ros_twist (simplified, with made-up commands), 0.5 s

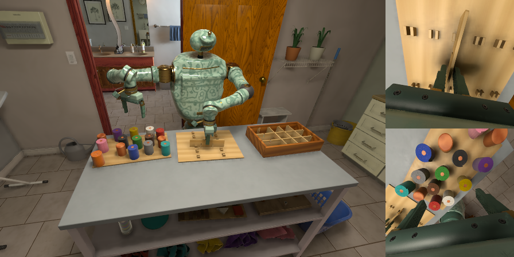R 371 -451 1032, -1 0 -100, -65 -76 1, 110. L 500 -62 868, 0 0 -100, -97 23 0, 16. Base. Camera 1301 -377 1492, -82 23 -53, 25 97 2

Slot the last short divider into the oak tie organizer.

right_twist: {linear: {x: 0.000, y: 0.000, z: 0.000}, angular: {x: 0.00, y: 0.00, z: 0.00}}
right_gripper: {position: 0.110}
left_twist: {linear: {x: 0.000, y: 0.002, z: 0.000}, angular: {x: 0.00, y: -0.01, z: 0.00}}
left_gripper: {position: 0.000}
cmd_vel: {linear: {x: 0.000, y: 0.000}, angular: {z: 0.000}}
